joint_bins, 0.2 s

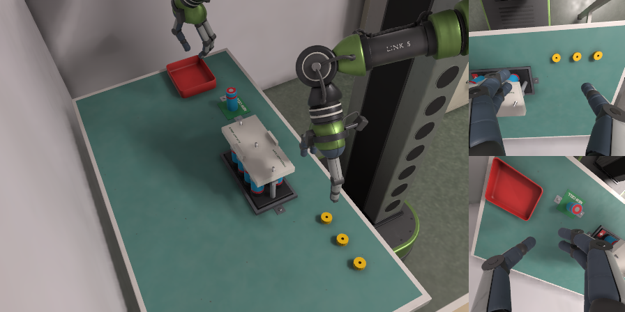R joints 1 -20 103 -36 -62 -115, 362 -285 904, 0 0 -100, -58 82 0, 35, tips 0 -26 145, 12 26 146, -12 26 146. L joints -27 -23 98 -38 -89 -67, 276 198 862, 0 0 -100, 15 99 0, 112, tips 0 65 145, 12 -64 147, -12 -64 147. Torso joints 829. Base. Camera 635 618 1557, -24 -60 -76, -90 43 -6

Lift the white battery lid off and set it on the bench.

128 128 128 128 128 128 72 128 128 128 128 128 128 128 128 128 112 131 127 123 140 109 227 128 128 128 128 128 128 128 128 128 128 128 128 128
